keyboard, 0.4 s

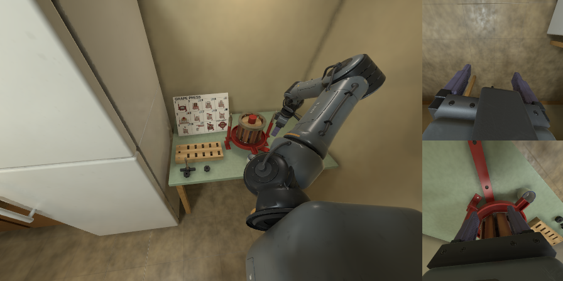R 400 583 645, -11 99 3, -58 -3 -81, 64. L -202 759 -224, 0 100 0, 8 0 100, 94. Base. Head -85 46. Camera 1531, 0 72 69, 100 0 0

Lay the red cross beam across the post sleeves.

R> d12 f89 w6 i2 q2 j1
